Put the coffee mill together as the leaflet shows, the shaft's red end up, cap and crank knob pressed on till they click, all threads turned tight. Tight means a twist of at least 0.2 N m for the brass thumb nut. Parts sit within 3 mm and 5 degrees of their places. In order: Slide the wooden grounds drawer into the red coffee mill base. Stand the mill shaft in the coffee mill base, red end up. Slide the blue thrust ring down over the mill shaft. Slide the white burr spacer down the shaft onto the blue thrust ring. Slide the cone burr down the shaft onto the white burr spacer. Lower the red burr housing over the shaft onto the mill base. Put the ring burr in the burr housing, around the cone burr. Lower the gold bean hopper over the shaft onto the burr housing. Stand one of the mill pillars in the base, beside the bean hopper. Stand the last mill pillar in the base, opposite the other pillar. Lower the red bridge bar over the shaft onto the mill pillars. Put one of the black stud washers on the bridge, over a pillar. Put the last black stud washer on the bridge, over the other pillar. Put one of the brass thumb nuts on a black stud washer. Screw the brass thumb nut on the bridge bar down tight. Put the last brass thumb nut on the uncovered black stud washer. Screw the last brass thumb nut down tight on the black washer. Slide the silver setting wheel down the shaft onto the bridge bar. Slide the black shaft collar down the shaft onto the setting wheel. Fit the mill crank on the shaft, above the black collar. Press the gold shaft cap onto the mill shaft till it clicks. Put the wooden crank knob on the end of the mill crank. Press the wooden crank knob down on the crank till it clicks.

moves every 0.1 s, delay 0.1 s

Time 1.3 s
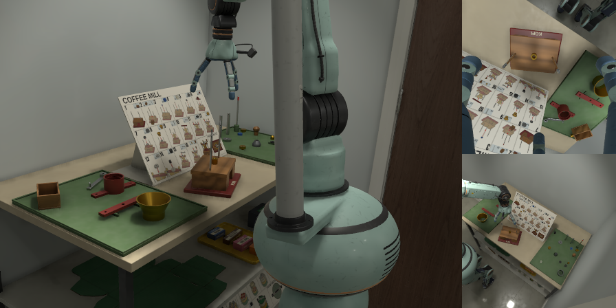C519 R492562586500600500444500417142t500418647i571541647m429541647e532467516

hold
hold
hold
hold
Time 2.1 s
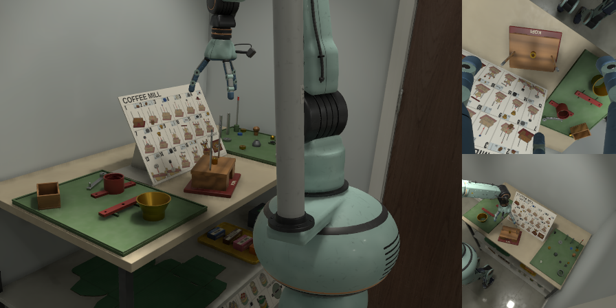C519 R491561585499600500443500418142t500421647i568539647m432539647e532467516

R474492486500506500500i490494500m510494500
R465497481500510500500t500510499i491495499m509495499
R463501480500514500500t500506500i491495500m509495500
R465504482500516500500t500505500i490495500m510495500
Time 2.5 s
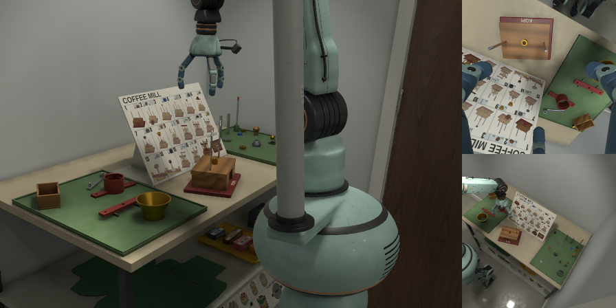C519 R479559578500600501432501427116t500433647i557533647m443533647e530468515

R468506483500517501500t500505500i490494500m510494500
R470507484499518501500t500507500i491495500m509495500
R471508484499518501500t500508500i496498500m504498500
R471509485500518501500t500508500i497498500m503498500
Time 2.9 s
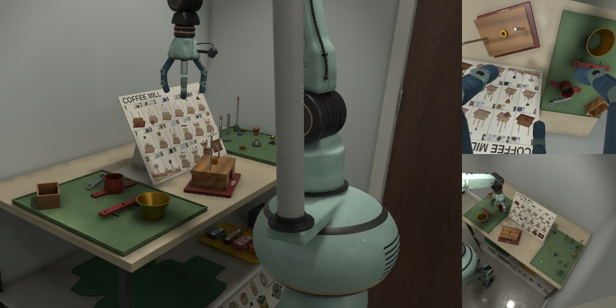C519 R465562571500600500415500448095t500441647i546527647m454527647e525469517

R471509485500518500500t500498500
R471509485500518500500t500503500i490494499m511494499
R471510485500518501500t500503500i499500500m501500500
R472511484500518501500t500502500i501500500m499500500
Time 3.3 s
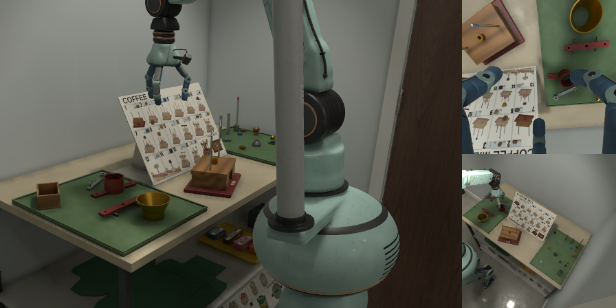C519 R452567565500600501404501473084t500445647i541524646m460524646e518472519

R472511485500518501500t500503500i504502500m495502500
R472512485500518501500
R473513485499518501500
R473513485499517501500
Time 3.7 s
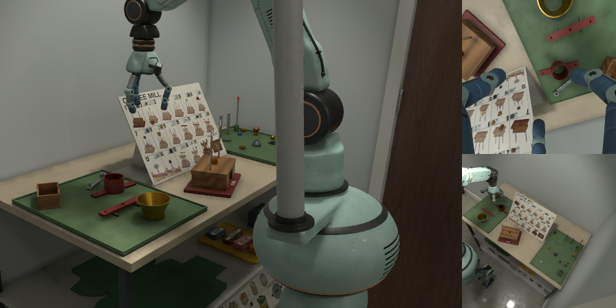C519 R440572558500600500400500501088t500448647i545526646m455525646e510475521

R473513486500517500500
R473514486500518500500
R473515485500518501500
R473515485500518501500
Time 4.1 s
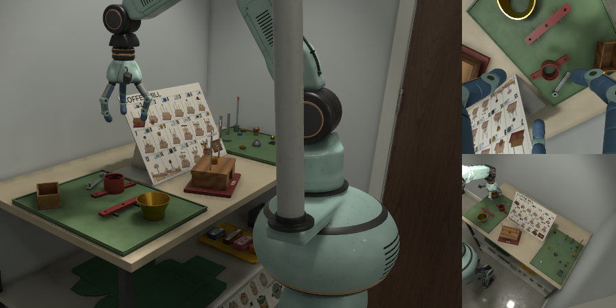C519 R427578551501600500404500528088t500448647i545526646m455526646e500481521

R473515486500518501500
R474516486500518501500
R474517486500517501500
R474517486500517500500
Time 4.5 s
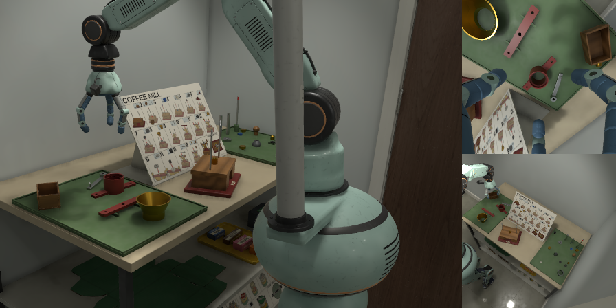C519 R415585545500600500416500554088t500448647i545526646m455526646e490487521

R475517487500518500500
R475518487500518501500
R475518486500518501500
R475519486500518501500
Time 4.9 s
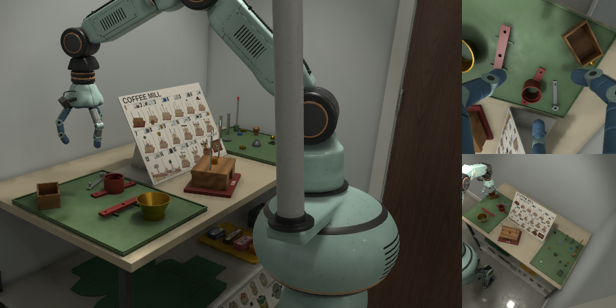C519 R404593539501600500434500575088t500448647i545526646m455526646e481496520

R475520487500517501500
R475522487500517501500
R474526486500517500500
R472530485500516500500
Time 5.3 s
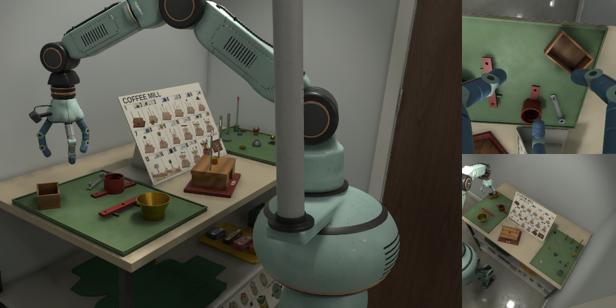C519 R393603533501600500456500590088t500448647i545526646m455526646e471508518

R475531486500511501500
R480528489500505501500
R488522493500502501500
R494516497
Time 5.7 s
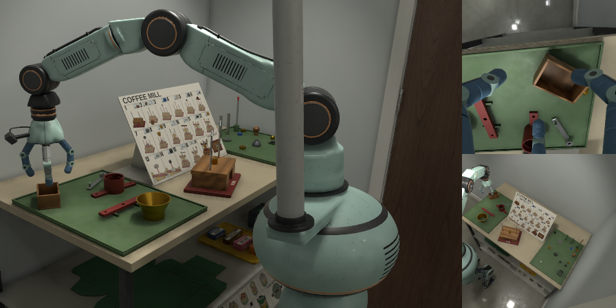C519 R384616528501600500467500594088t500448647i545526646m455526646e463521516

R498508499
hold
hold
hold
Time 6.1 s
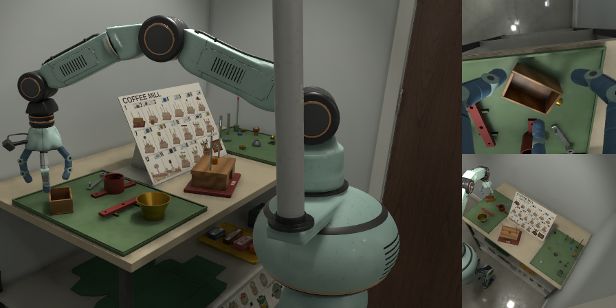C519 R383617528500600500466500594088t500448647i545526646m455526646e463522516

hold
R504497498
R510494494500499500500
R519494489500498500500
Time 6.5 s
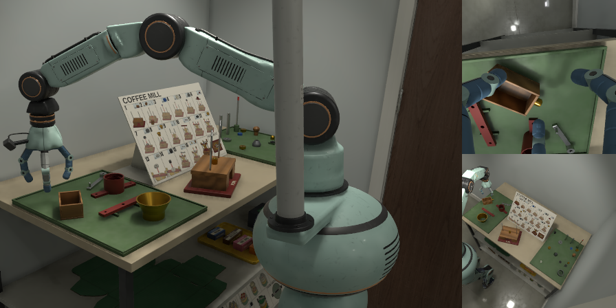C519 R385616527500600500466500594088t500448647i545526646m455526646e464519515

R525496485500497500500
R526498484
R523500487500498500500
R515504491
